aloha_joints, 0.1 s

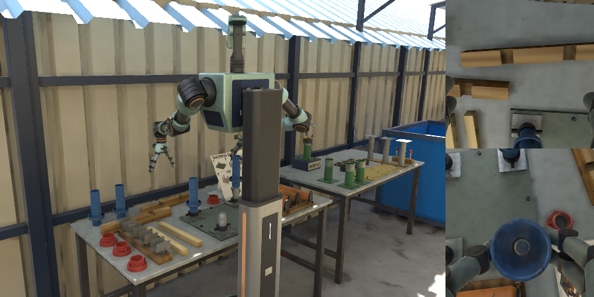R joints -17 55 111 79 -75 17, 367 -317 285, 5 48 -87, 100 -8 1, 39, tips 0 -28 145, 12 27 147, -12 28 147. L joints 50 -19 33 -12 -85 106, 621 38 249, 0 0 -100, 0 -100 0, 126, tips 0 75 145, 12 -74 147, -12 -74 147. Torso joints 873. Base. Camera -1147 1175 827, 72 -66 -22, -67 -74 1
[0.869, -0.337, 0.579, -0.216, -1.479, 1.853, 1.00, 0.000, 0.075, 0.145, 0.012, -0.074, 0.147, -0.012, -0.074, 0.147, -0.293, 0.959, 1.946, 1.382, -1.314, 0.304, 0.31, 0.000, -0.028, 0.145, 0.012, 0.027, 0.147, -0.012, 0.028, 0.147, 0.873, 0.000, 0.000, 0.000]

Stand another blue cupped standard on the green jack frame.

[0.865, -0.337, 0.586, -0.217, -1.481, 1.852, 1.00, 0.000, 0.075, 0.145, 0.012, -0.074, 0.147, -0.012, -0.074, 0.147, -0.289, 0.962, 1.939, 1.386, -1.314, 0.299, 0.19, 0.000, 0.001, 0.133, 0.012, 0.003, 0.139, -0.012, 0.003, 0.138, 0.873, 0.000, 0.000, 0.000]
